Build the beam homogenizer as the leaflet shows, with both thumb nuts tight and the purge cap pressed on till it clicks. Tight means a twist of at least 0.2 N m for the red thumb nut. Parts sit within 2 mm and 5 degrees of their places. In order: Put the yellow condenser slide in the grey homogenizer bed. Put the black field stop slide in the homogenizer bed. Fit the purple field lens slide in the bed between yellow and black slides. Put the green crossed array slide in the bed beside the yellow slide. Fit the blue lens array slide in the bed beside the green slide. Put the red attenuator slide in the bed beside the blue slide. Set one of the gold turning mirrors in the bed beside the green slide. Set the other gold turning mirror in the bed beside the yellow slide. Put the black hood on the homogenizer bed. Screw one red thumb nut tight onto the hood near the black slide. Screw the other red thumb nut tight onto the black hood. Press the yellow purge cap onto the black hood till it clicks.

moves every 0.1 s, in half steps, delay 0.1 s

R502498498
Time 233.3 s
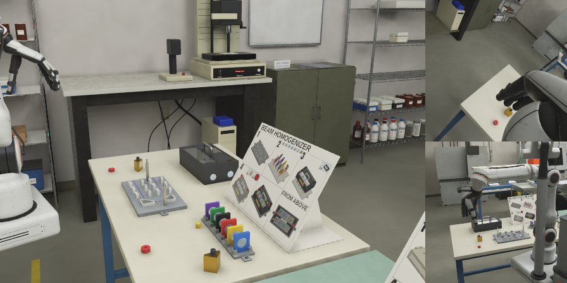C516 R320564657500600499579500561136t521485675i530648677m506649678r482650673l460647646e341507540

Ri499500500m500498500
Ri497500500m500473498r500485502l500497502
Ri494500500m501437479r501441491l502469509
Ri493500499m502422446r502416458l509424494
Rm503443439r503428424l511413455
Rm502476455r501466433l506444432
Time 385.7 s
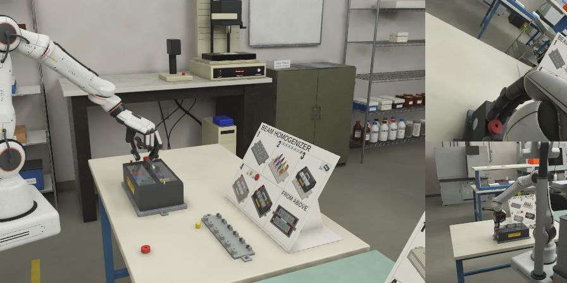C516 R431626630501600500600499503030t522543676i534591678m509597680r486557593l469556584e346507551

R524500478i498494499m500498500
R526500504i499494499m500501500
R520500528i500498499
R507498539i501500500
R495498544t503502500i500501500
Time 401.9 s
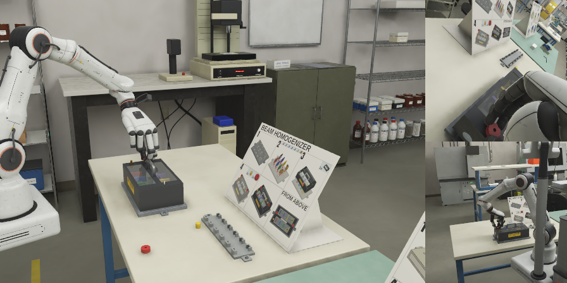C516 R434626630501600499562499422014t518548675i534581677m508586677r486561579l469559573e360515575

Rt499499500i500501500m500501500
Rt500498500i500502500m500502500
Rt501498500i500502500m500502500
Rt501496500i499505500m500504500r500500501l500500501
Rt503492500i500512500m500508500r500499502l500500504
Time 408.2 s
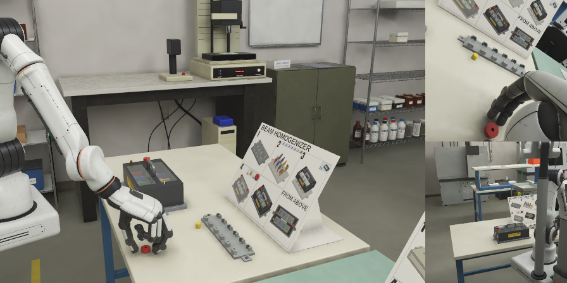C516 R451649506500600500599500513036t522538677i534595678m509595678r486557593l470556584e359509531

Ri500495500
Rt500506500i500494500m500495500
Rt500506500i500494500m500495500
Rt500506500i500494500m500495500
R500504502t500507499i500494500m500495500
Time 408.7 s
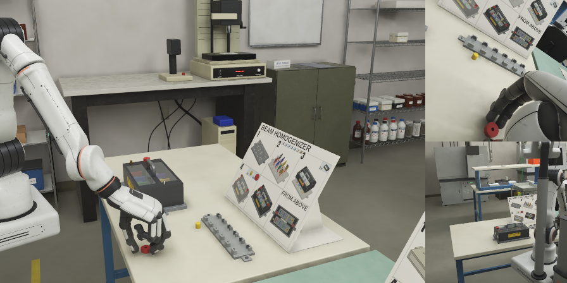C516 R451649506499600500599501513026t522541677i534588678m509588678r486557593l470556584e359509531

Rt500508499i500494500m500495500
Rt500505499i500494500m500495500
Rt500506498i499498499m500499499
Rt501511497i499497498m500498498r500501497l500500498
Rt501516495i499496497m500496497r500500496l501500496
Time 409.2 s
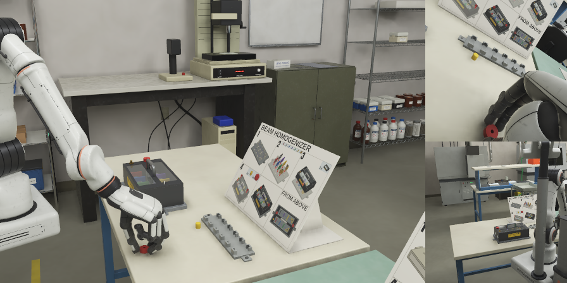C516 R451649506499600500599501513019t521542677i534581679m509583678r486557593l470556584e359509531

R500500500i499494498r500500496
R502484504m499495498r500500496l501501496
R501462512500498498500t502513497m499494497r500500496l501501496
R502442534r500501496
R504434558500496500500m500494498r500501496l500501497
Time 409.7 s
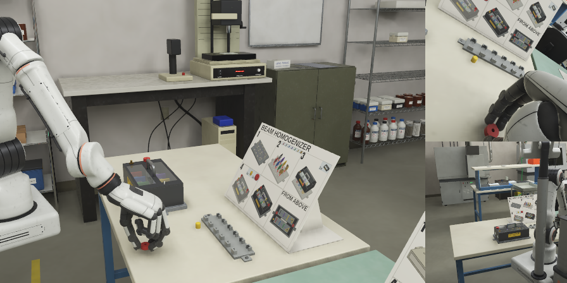C516 R451646507500600500599500513016t521546676i534583678m509584677r486557587l470557579e356508533

R505436575500494500500i498492497r499501496l500501497
R506442581502494500500
R506446587502494500500r499501497l500501497
R508450589502492500500
R507454593502492500500
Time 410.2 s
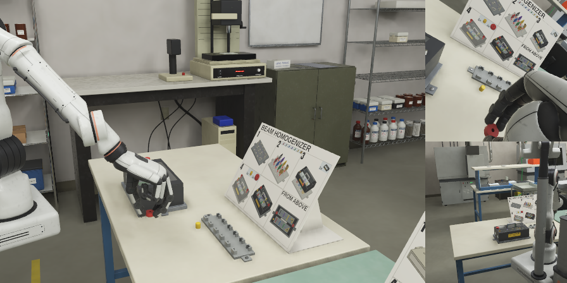C516 R453630526501600499598499518016t521545676i534582678m509583678r486558582l470558574e340506542

R507458593502492502500r500502498l500501499
R507464597502492502500
R507468597502492500500
R507476599502492500500
R507484599504492500500
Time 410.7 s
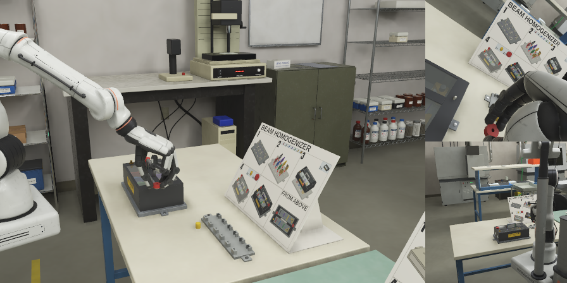C516 R455619551500600499597500525016t521545676i534582678m509583678r486560580l469559572e333507543

R508498589504494500500
R505510575502494500500
R503524548
R501530520
R500522504504500498500
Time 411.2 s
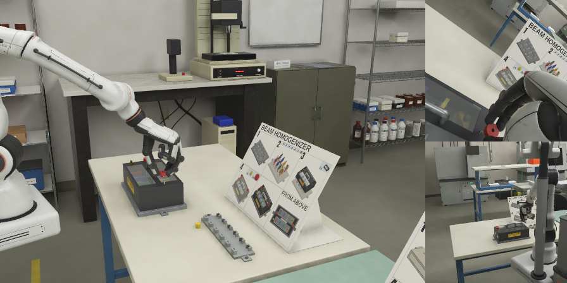C516 R457619572500600498595501530016t521545676i534582678m509583678r486560580l469559572e337506542

hold
hold
hold
R500500500
R502502500
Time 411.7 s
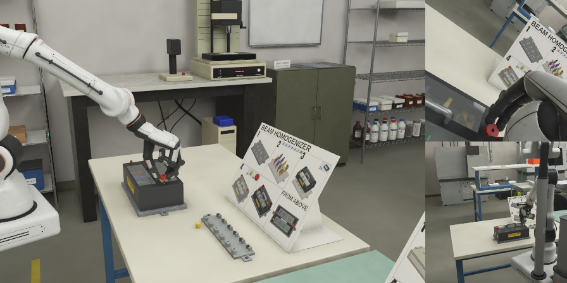C516 R457623573500600500595500530016t521545676i534582678m509583678r486560580l469559572e339506542

R502506502502500498500t504512497r499501500
R500506502
R500504500500500498500
R500504500
hold
